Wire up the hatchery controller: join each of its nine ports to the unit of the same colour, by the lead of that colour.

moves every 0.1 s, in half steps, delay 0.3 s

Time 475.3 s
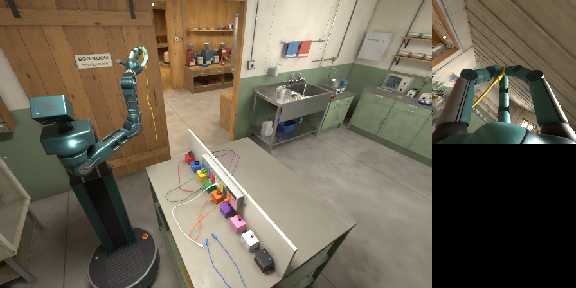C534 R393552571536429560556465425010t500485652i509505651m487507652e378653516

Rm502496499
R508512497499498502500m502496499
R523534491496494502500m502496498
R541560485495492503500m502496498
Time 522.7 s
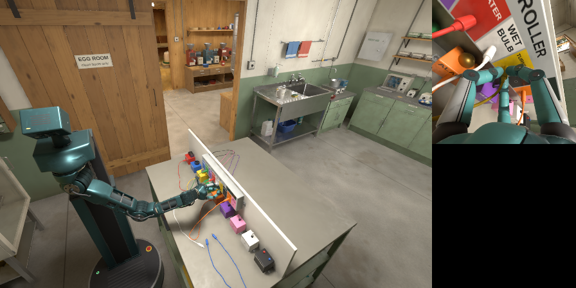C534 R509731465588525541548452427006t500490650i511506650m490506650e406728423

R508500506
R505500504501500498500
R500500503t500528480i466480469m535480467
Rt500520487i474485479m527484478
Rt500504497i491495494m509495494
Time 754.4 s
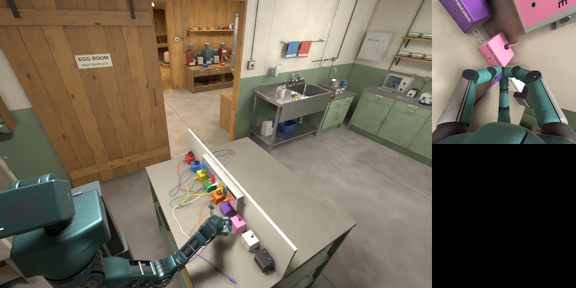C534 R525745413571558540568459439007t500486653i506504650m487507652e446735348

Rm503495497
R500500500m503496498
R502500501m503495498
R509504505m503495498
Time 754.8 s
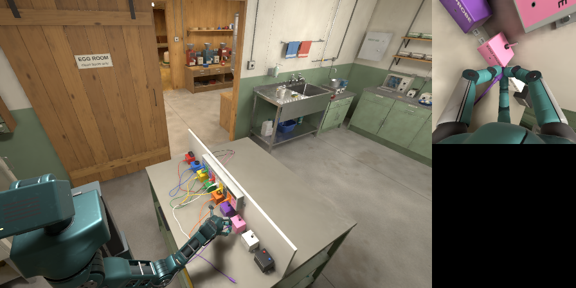C534 R525745413571557540568459439007t500486653i507504650m487507652e446735348

R519506508m503495498
R529510512m503495498
R535512514m503495498
R534514513500502500500m503495498
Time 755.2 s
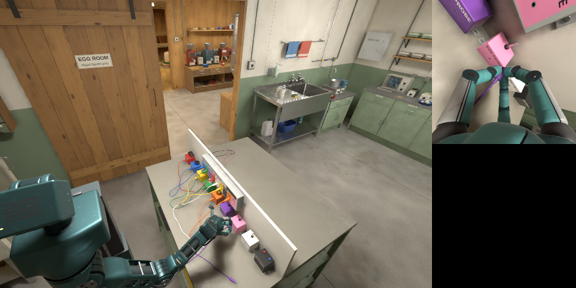C534 R526745414571558540568459439008t500486653i507504650m487507652e447734348

R528512511m503495498
R518510507m503495498
R509508505m503495498
R502508501m503495498
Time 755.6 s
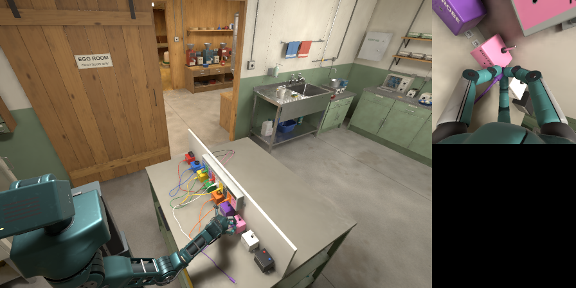C534 R533748417571558540567459438008t500486653i507504650m487507652e451730350

R500510500m503495498
R500510500m503495498
R500508500m503495498
R498506499m503495498
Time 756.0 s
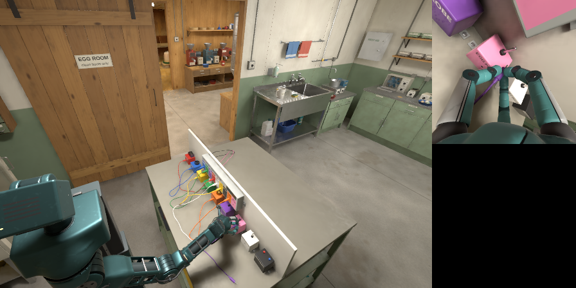C534 R535750418572557540567459438008t500486653i507504650m487507652e452730351

Rm503495498
Rm503495498
Rt500502499m502497499
R497508497t500501500m501499500
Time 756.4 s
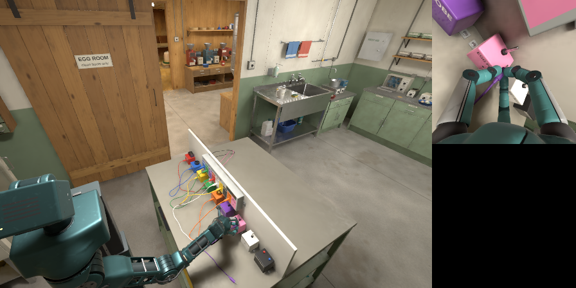C534 R535751418572557540567459438007t500487652i507504650m487507652e452730350

R494512498t500499500m499500500
R493514496t500498500i502501500m499501500
R491516495t500497500m498501500
R493518496t500496500i503502500m497502500
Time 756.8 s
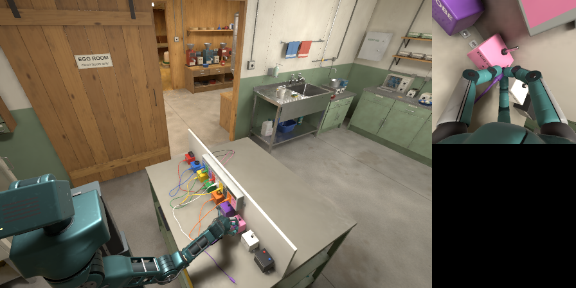C534 R535751418572557540567459438008t500487652i507504650m487508653e452730350

hold
R498508499m499500500
hold
Ri497498498
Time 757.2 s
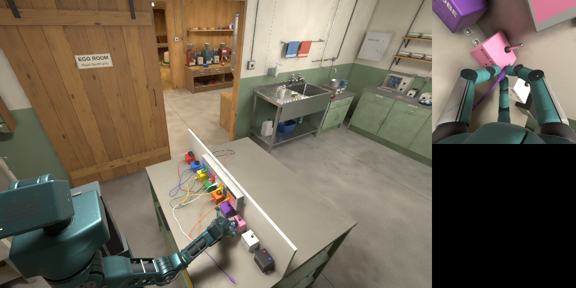C534 R533752417572557540567459438015t500483652i512507651m485509652e450732350

hold
Ri496498498
Ri495497498m501500500
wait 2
R498502499t500502500i501501501m502499500
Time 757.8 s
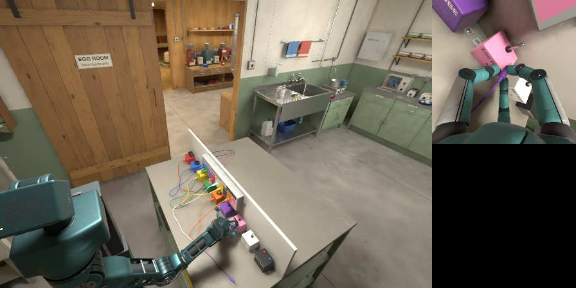C534 R533753417572557540567459438017t500482652i512507651m485509652e450732349

Rt500504500i502501501m504498500
R500502500t500504500i503502501m504498500
Rt500504500i502501501m504497500
R500498500t500505500m501500500
R497496500t500504498i493496497m507496496
R496492499t500507495i488493494m512493492
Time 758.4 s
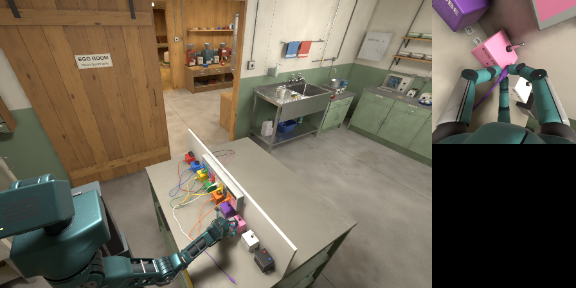C534 R533753417572557540567459438014t500486652i515508652m487507653e450732349

R491490495t500506496i490494495m512493493
R482488490t500508496i491495495m512493493
R472488484t500509495i489494494m514492492
R463490482
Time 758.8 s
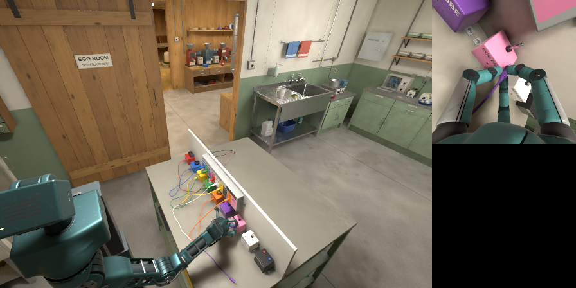C534 R532752417571557540567459438010t500488651i512507651m489506652e450732349

R460496479
R473500485t500508496m513492492
hold
R500500500
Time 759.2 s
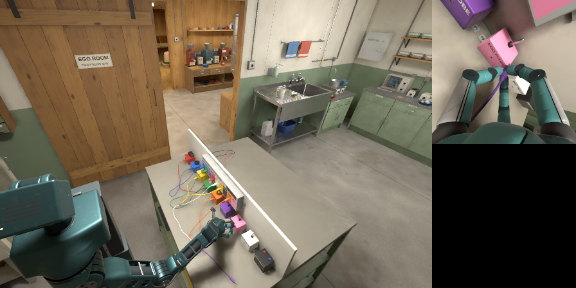C534 R525750412572557540567459438009t500488651i512507651m489506652e445737346

hold
hold
hold
R499476502t500514492i482490488m520487486
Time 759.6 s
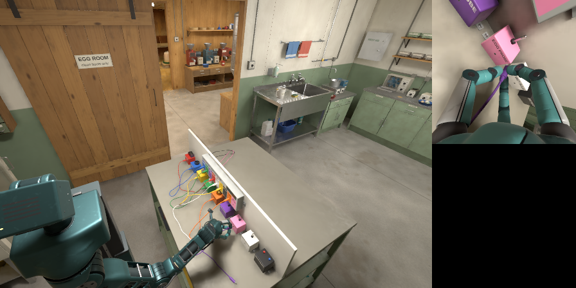C534 R524750412572557540567459438009t500488651i512507651m489506652e444737346

R496448505501500498500t500520488i475486482m527484479
R495420506i475486481m527483478
R494404508500500497500t500520488m527483479
R492390509t500521487i473485480m528483477
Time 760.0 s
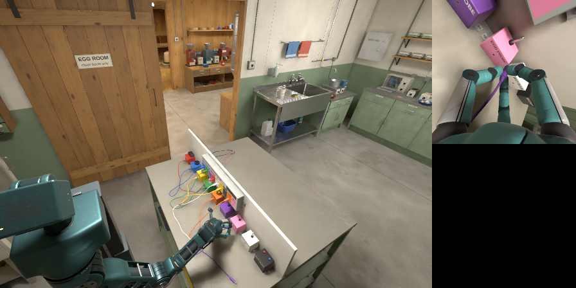C534 R524746412572557540567459438008t500489651i512507651m490506651e444737346

R491388511501500498500t500520488i475486482m527483479
R491388511503500497500m526483479
R490394512m526483479
R481406523502500494500m526483479
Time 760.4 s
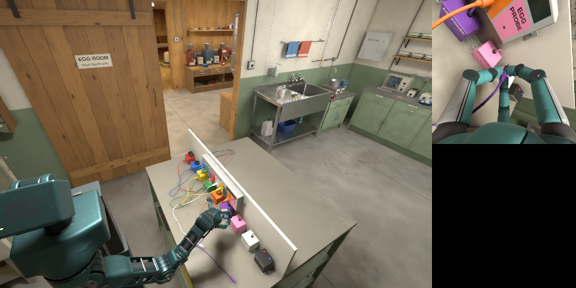C534 R522723414573556540566458438007t500489651i512507651m490506651e452729353

R470426535505500491500m526483479
R453456555507500485500m526483479
R442482568510500482500m526483479
R438510573511500481500t499520488m526483479
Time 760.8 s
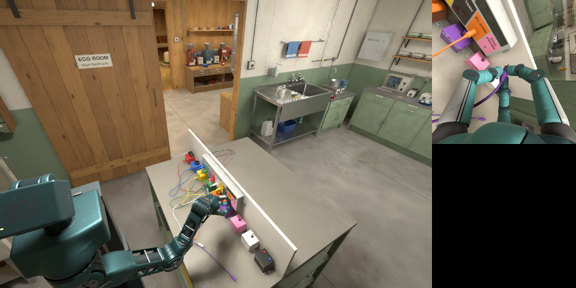C534 R518703419575552542565457437007t500489651i512507651m490506651e456720361

R446532564510500482500t499520488m526483479
R461562543506500487500t499521487i473485480m528482477
R475584526504500493500t499520488i475486482m526483479
R487602515504500495500t499520488i475486482m526483479
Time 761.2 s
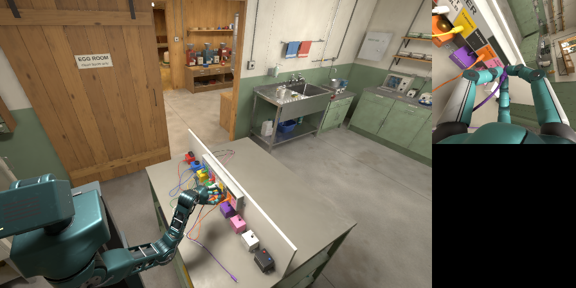C534 R507702432580540544559454434007t500489651i512507651m490506651e448724366

R491610511503500497500t499520488i475486482m526483479
R491612511t499520488i475486482m526483479
R492610509503498497500t499520488i475486482m526482479
R495608509t499520488i475486482m526482479
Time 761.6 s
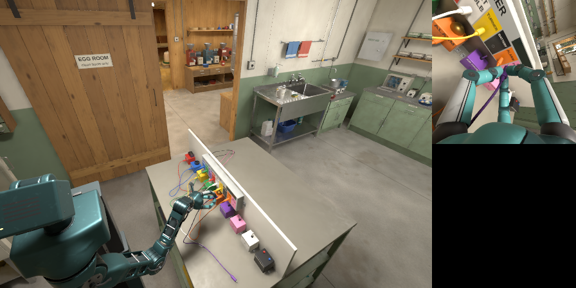C534 R502723437582534545557453432007t500489651i512507651m490506651e433737359

R498600509501500498500t500523485i471483477m531482475
R505586510t500520488i474485481m527484479
R511574509t500523485i471483477m530482475
R516560509t500520488i474485481m527484479
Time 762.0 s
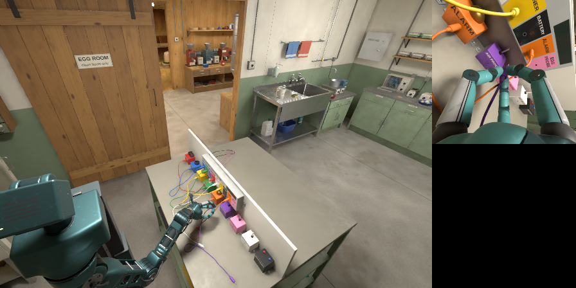C534 R501746440583532546556453432007t500489651i511507651m490506651e426743352

R516550509
R515536507
R513522506
R507510504
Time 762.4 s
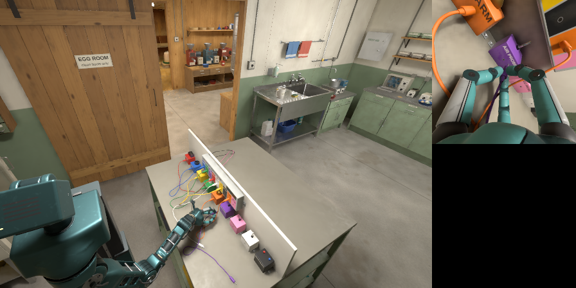C534 R504760442583532546556453432007t500489651i511507651m490506651e427743351

R502504501
hold
hold
hold
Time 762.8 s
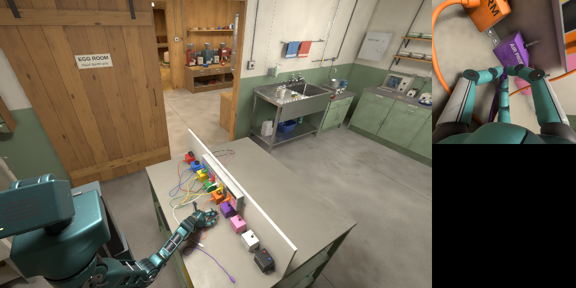C534 R506763443583532546556453432007t500489651i511507651m490506651e428742352

R506500502
R512502505500498497500
R515502507
R515502507
R515502507
R513502506
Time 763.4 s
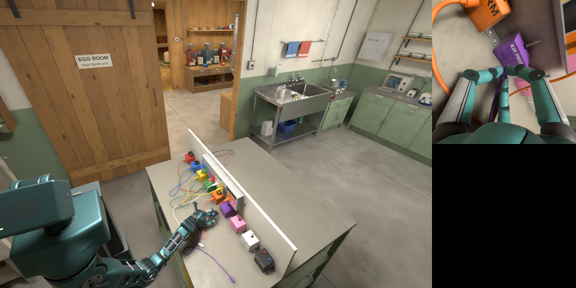C534 R507763443583532546556453432007t500489651i511507651m490506651e428742353

R510500506
R510498506
R509500505
R507500504t500522486i472484478m529483477
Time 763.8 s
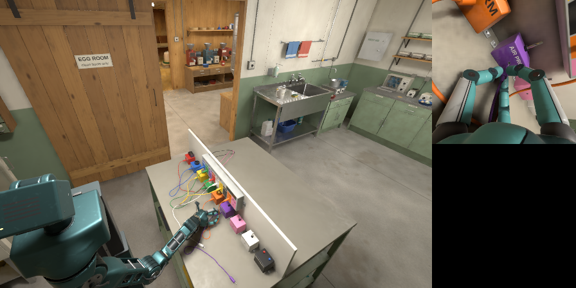C534 R510763445583531547556452432007t500489651i511507651m490506651e431740355

Rt500525483i469482474m532482472
Rt500527481i466481470m535480468
Rt500528480i465480468m536479466
R506502502
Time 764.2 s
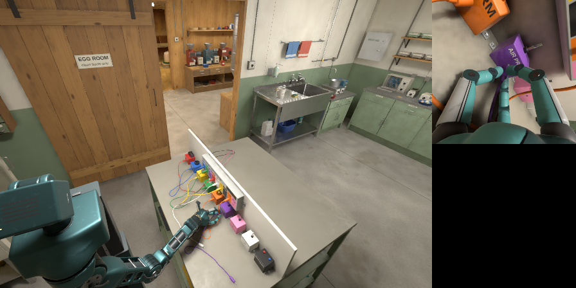C534 R511763445583531547556452432007t500489651i511507651m490506651e432739356

Rt500528480
R507502504503500497500
R509502505504500495500
R513502506502500494500
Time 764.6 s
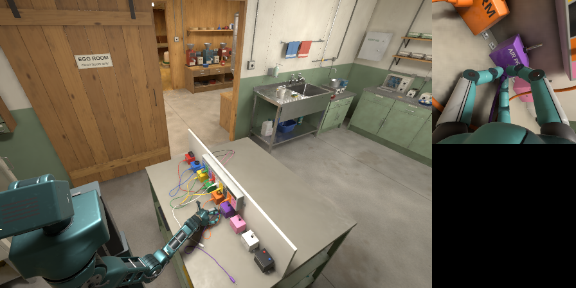C534 R511763445583531547556452432006t500490650i511507651m490506651e432739356

R515502507501500496500
R516500509503500497500
R518500510503500497500
R524500512502500494500
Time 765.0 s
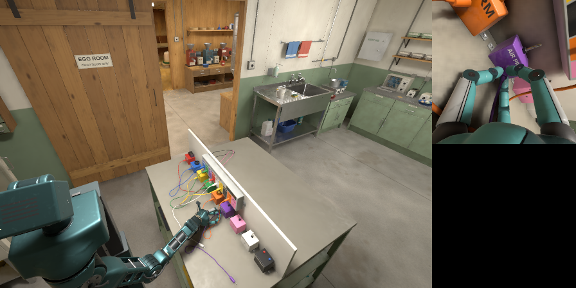C534 R512763446584527547554452431006t500490650i511507650m490506651e432739356

R526500512
R528500513503500497500
R526500512503500497500
R524500512
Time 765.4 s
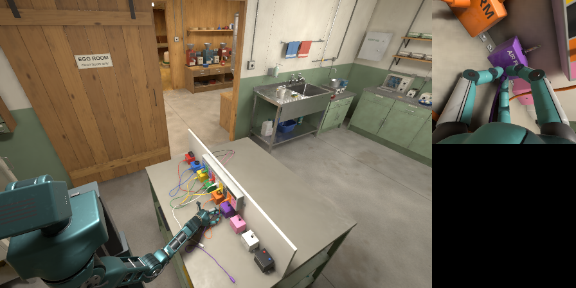C534 R513763447585524548553451431006t500490650i511506650m490506650e433738356

hold
hold
hold
hold
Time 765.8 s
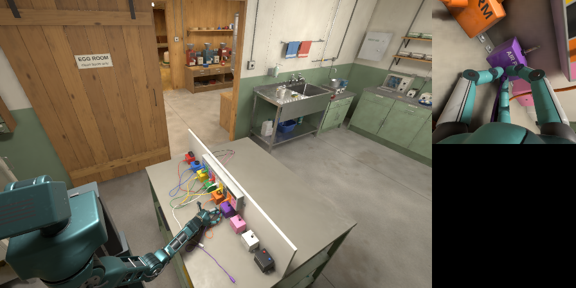C534 R514763447585523548553451430006t500490650i511506650m490506650e433738357

R516500509
R510500503
R506500502
R503500500t500527481i466480469m535480468
Rt500519487i473485479m527484478
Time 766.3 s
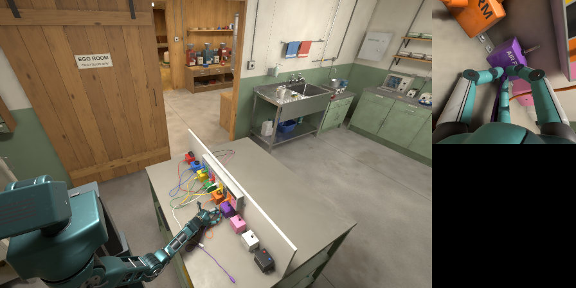C534 R513763447585523548553451430006t500490650i511506650m491505650e432739356

Rt500503497i491495494m509495494
Rt500491502i505503501m494504501
Rt500490503i507504502m492505502
R502500501t500490503i507504502m491505502
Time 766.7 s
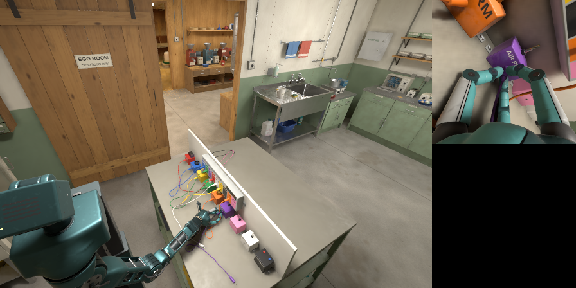C534 R513763447585522548552451430007t500489650i512507650m490506650e432739356

Rt500496501i504502502m493504502
Rm495503502
Rt500501500i499500500
hold
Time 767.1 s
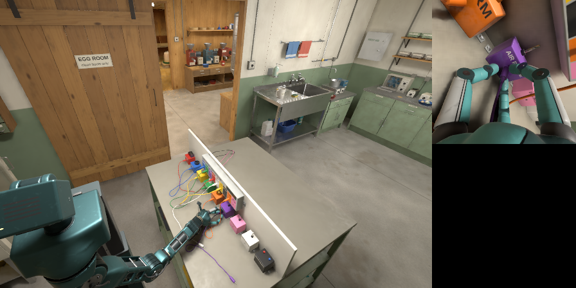C534 R514763447585522548552451430026t500478653i518511652m482511652e432739356

hold
R493494496t500499500i501501500m499501500
R482488490m499501499
R469482484m500500499
R457478476t500499500m501499499
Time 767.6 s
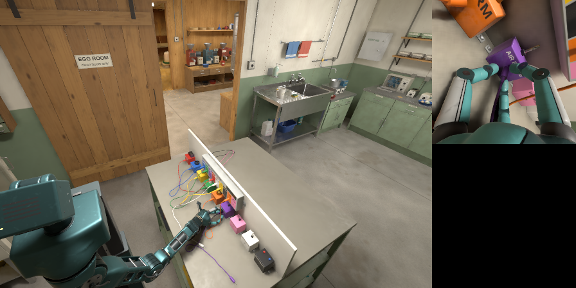C534 R514763447585522548552451430027t500479653i518510652m479512654e432739355

R448474472m502499500
R444474468499500502500
R445472469498500506500
R448470472495500509500
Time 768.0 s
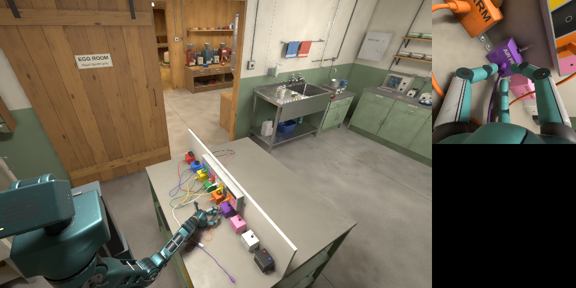C534 R506759443585523548553451430029t500478653i519511653m479512653e425744350

R453466475491502516500
R457464476487502521500
R459462478486500525500
R461462478485502527500
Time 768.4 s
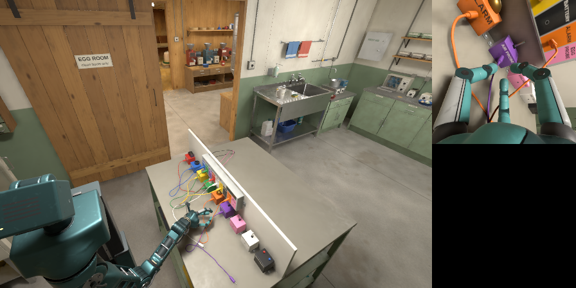C534 R495753436583528547555452432028t500478653i519511653m481511653e420747345

R468462473486504525500
R480462465489508522500
R503466447491516516500
R526470430495526509500
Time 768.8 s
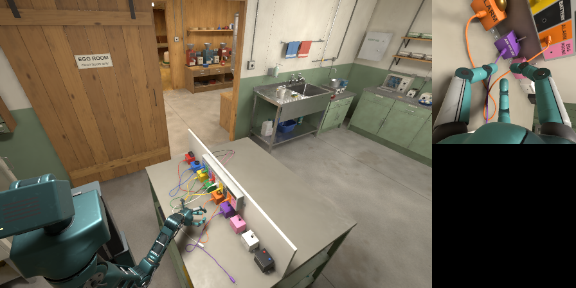C534 R486746431577547543563456436028t500478653i519511653m481511653e422745348

R542472417499532504500
R550474411499536502500
R554474406500536500500
R554474406500536500500
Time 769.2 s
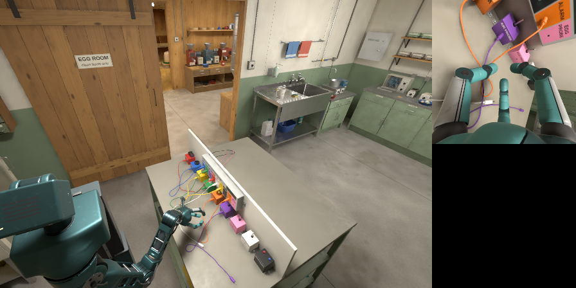C534 R488739418577557530558459429028t500478653i519511653m481511653e425744349

R555474408500536500500
R555474408498538499500
R555474408498538499500
R555474408500536500500
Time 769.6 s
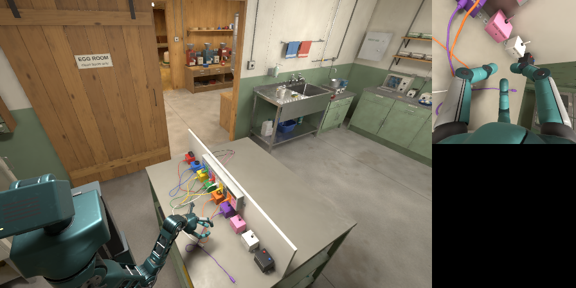C534 R498735400581557512541460418028t500478653i519511653m481511653e428744347

R555474408500536500500
R555474408500538500500
R555474408500536500500
R556474406498536499500
